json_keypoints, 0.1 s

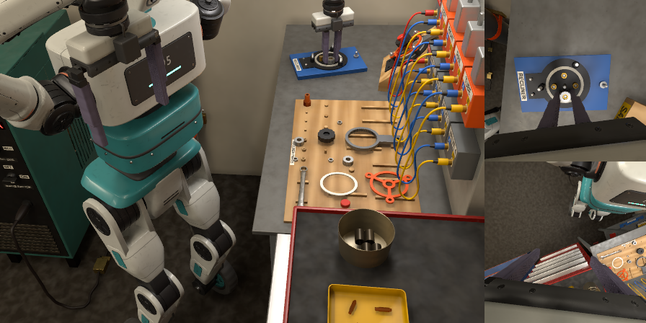R 330 -230 450, 0 0 -100, 0 100 0, 128. L 154 714 42, 0 0 -100, 60 80 0, 26. Base. Camera 944 -629 954, -51 55 -66, 77 63 -7
{"right": {"points": [329.9, -230.1, 570.1, 329.8, -304.1, 450.2, 329.8, -156.1, 450.1]}, "left": {"points": [153.9, 713.6, 161.9, 167.4, 732.2, 41.9, 139.8, 695.4, 41.9]}, "base": [0.0, 0.0, 0.000]}

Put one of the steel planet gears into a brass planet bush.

{"right": {"points": [330.0, -230.1, 570.1, 329.9, -304.1, 450.1, 329.9, -156.1, 450.0]}, "left": {"points": [154.5, 713.5, 157.9, 164.7, 727.6, 37.9, 143.8, 699.8, 37.9]}}
